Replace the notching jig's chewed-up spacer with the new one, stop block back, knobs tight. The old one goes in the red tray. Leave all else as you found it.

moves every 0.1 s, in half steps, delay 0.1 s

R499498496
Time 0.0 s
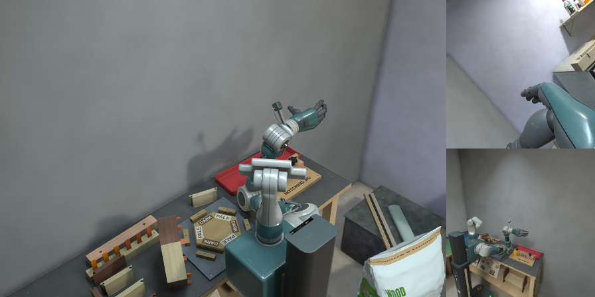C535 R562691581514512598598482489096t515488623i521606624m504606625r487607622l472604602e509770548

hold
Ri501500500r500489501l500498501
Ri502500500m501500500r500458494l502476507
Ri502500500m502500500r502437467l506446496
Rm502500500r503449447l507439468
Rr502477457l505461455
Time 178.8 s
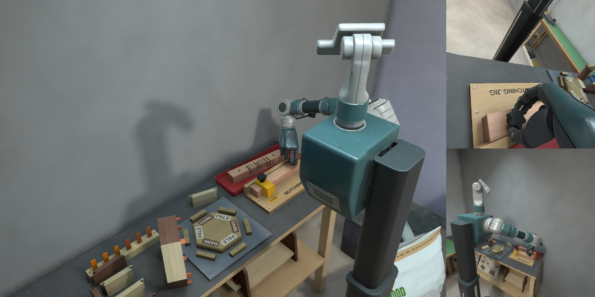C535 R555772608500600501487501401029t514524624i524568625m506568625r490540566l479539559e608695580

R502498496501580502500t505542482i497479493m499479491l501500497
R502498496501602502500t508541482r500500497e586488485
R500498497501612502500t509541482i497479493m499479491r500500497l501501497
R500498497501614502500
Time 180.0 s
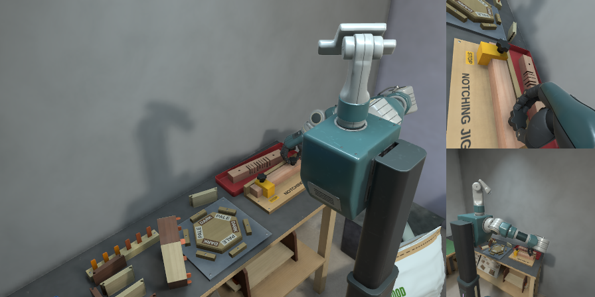C535 R556771608499600502400499501024t503527623i526564625m506567625r490541557l478541552e641686571

Rt526542479i495481492m499479490r499501499
hold
R500496500
Rt525542480i495480492r500502499
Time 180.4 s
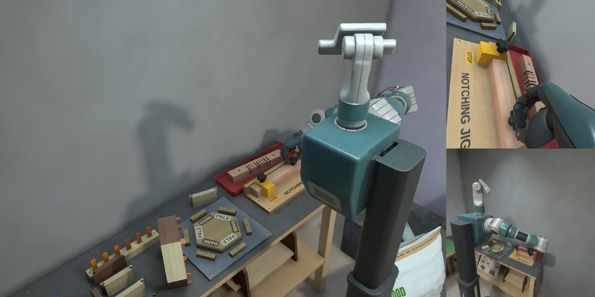C535 R556771608499600502400499501024t505527623i526565625m506567625r490542556l478542551e641686571

R499496498
hold
Ri494478491
hold
R499496498500516500500
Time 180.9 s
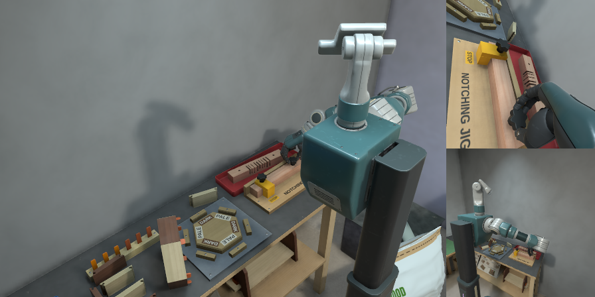C535 R556771608499600502400499501024t505527623i524566625m506566625r490543556l478542551e641686571

R500496500502536499500
R500496500502550499500
R499496498500554500500
R499496498501556502500
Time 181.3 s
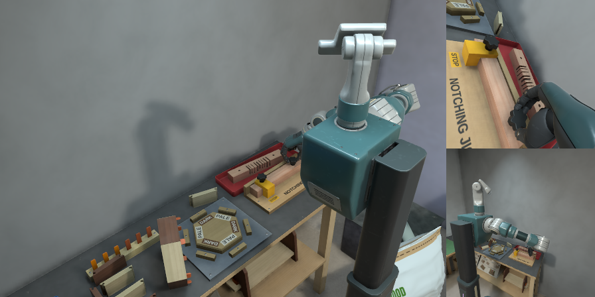C535 R556771608500600501405499531024t503527623i524565625m506566625r490543556l478542551e643683571

R499496498501556502500e515516484
R500496500500556500500
R500496500500552500500
R501494502502538499500
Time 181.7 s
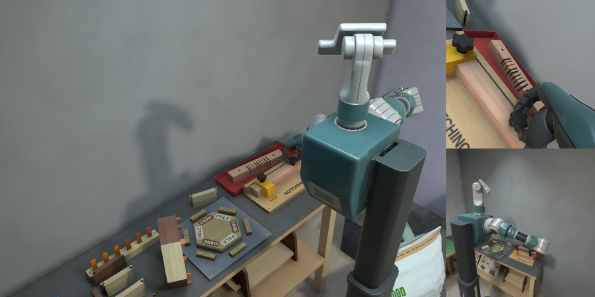C535 R555772608499600501420498560022t498528621i524564624m507566625r490543556l478542551e645687568

Rt530541480i497481492m498478490
hold
hold
R502494499500484497500t524535487i496483494m502484493
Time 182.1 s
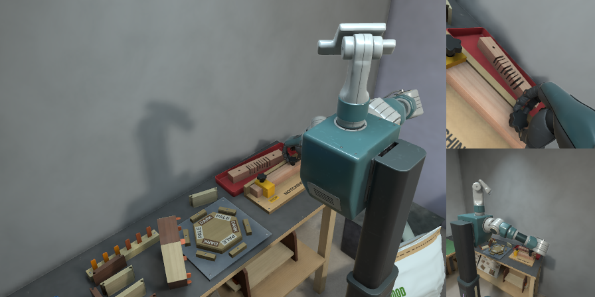C535 R555772608499600501421498561021t498529621i526563624m503566625r490543556l478542551e645688568

R502496499500460497500t511513498i498494498m501494498
R502496499500450497500t499499500i499500500m501500500
R500496497502452499500t497499499i499500499m499501500
R499496498500456500500t496499499i499500500m500502500
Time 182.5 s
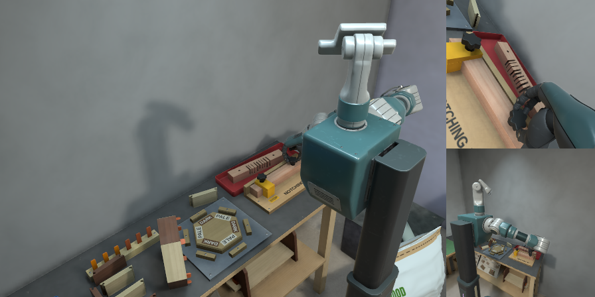C535 R556771608499600502406499534025t500526622i526566625m504567625r490543556l478542551e644684570

R500498497500458500500t498498499i500500499m500503500
R499486496500470500500t501495500i500503500m500506500r500499501l500500501
R499468496t508489502i500511500m501511500r500498504
R501448494t512486502i498518500m502515500l501498505
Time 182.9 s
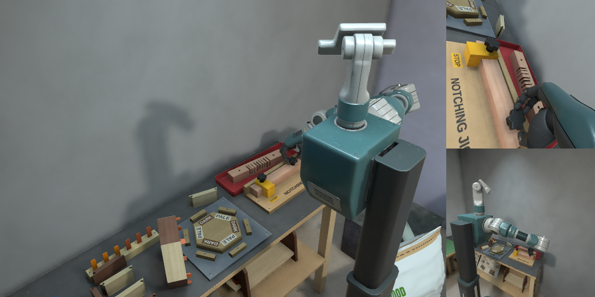C535 R556768609499600502401499514036t501521622i526571625m504573625r490542557l478542552e643683571

R504436492500498500500t512484502i498519500m502517500r500498506l500499503
R513428480500494500500t508488501i498513500m502513500r500499504l501497504
R526424465500488500500i499505500m501506500l501498503
R537424452499484498500t503497500m501501500r500500502l501499503
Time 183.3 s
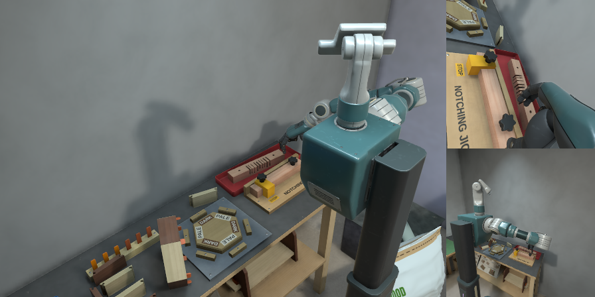C535 R558754605499600502400499510070t513505624i524590625m506590625r490540563l479538557e649674569

R540426447499482498500m500499500r500500502
R537436452500484500500r500500502
R528450464500486500500r500500502l500500501
R515470476
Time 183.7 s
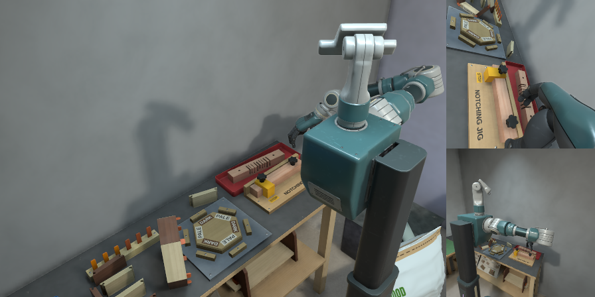C535 R566741596499600502400499499070t515504624i523589625m506590625r490540565l479539559e657662563

R504488489
R500496497l500501501
hold
hold
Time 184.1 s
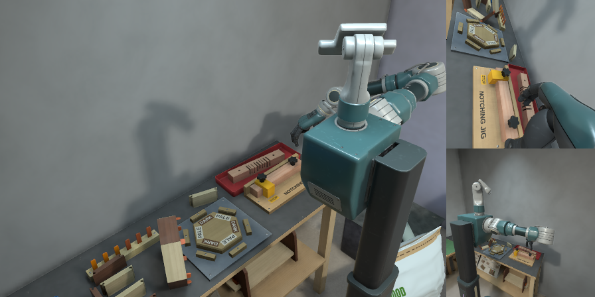C535 R567740595500600502400500497070t515504624i523589625m506590625r490540566l479539560e658661563

hold
R499500496500498500500
hold
R499500496500500500500
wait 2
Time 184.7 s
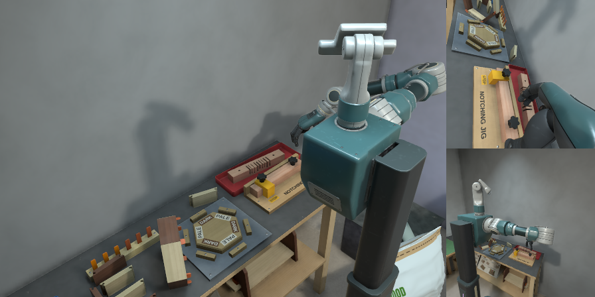C535 R567740595499600502400500497070t515504624i523589625m506590625r490540566l479539560e658661563

hold
R499498498
hold
hold
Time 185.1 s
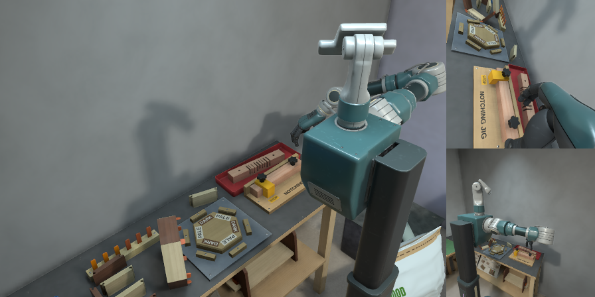C535 R567740595500600502400500497070t515504624i523589625m506590625r490540566l479539560e658661563

hold
hold
hold
hold
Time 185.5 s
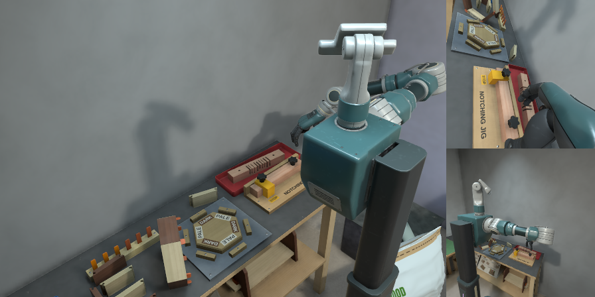C535 R567740595500600502400500497070t515504624i523589625m506590625r490540566l479539560e658661563

done
